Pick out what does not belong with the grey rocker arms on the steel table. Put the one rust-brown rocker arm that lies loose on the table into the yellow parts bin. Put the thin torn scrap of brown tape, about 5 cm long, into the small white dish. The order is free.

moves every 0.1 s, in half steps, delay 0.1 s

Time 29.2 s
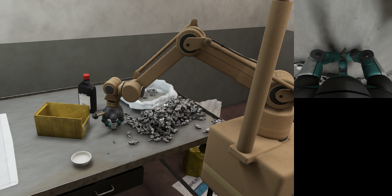C526 R464673519499600506483494598013t500483609i515509612m486508612e542557488

Rt500501500i497498498m500500501
Rt500499500i496498498m499500500
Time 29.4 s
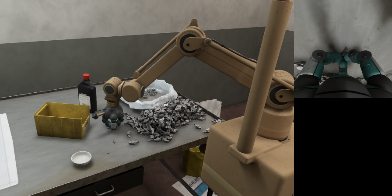C526 R464673519499600506483494598008t500485610i513507612m487507612e542557488

hold
hold
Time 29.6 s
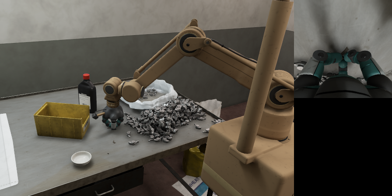C526 R464673519499600506483494598007t500486609i512507611m488507612e542557488

Ri496498498
Ri498499499
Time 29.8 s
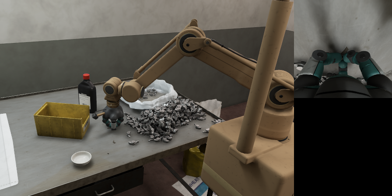C526 R464673519499600506483494598007t500485609i510506611m487507611e542557488

Rt500501499i497498497m503499498
Rt500502498i497498496m504498497
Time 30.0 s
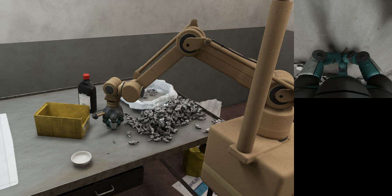C526 R464673519499600506483494598006t500485609i509505610m487507611e542557488

hold
R500502500m503498498
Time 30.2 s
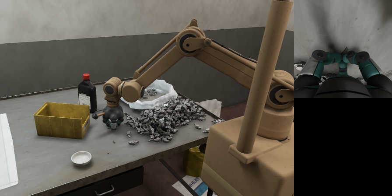C526 R464673519499600506483494598005t500485609i509505610m488507611e542557488

Rt500502499
R500502500
